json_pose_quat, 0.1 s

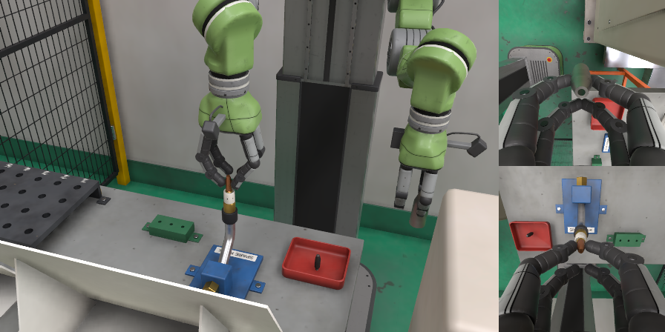R 533 -42 190, 0 0 -100, 5 -100 0, 8, tips 18 -13 147, 18 12 146, -18 11 146, -18 -11 147. L 429 246 127, 0 0 -100, 100 0 0, 19, tips 18 16 145, 18 -19 145, -18 -4 145, -18 5 145. Base. Camera 1146 204 627, -80 -28 -54, -33 95 -1
{"right": {"position": [0.533, -0.042, 0.190], "rotation": [0.002, 1.000, 0.023, 0.000], "gripper": 0.008, "thumb": [0.018, -0.013, 0.147], "index": [0.018, 0.012, 0.146], "middle": [-0.018, 0.011, 0.146], "ring": [-0.018, -0.011, 0.147]}, "left": {"position": [0.429, 0.246, 0.127], "rotation": [0.000, 0.706, 0.709, -0.001], "gripper": 0.019, "thumb": [0.018, 0.016, 0.145], "index": [0.018, -0.019, 0.145], "middle": [-0.018, -0.004, 0.145], "ring": [-0.018, 0.005, 0.145]}, "base": [0.000, 0.000, 0.000]}

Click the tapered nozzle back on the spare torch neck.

{"right": {"position": [0.533, -0.043, 0.189], "rotation": [0.003, 0.998, 0.065, 0.000], "gripper": 0.007, "thumb": [0.018, -0.014, 0.147], "index": [0.018, 0.010, 0.147], "middle": [-0.018, 0.006, 0.146], "ring": [-0.018, -0.006, 0.147]}, "left": {"rotation": [0.000, 0.706, 0.709, 0.000], "gripper": 0.004, "thumb": [0.018, -0.017, 0.126], "index": [0.017, 0.029, 0.109], "middle": [-0.018, 0.039, 0.106], "ring": [-0.018, -0.039, 0.106]}}
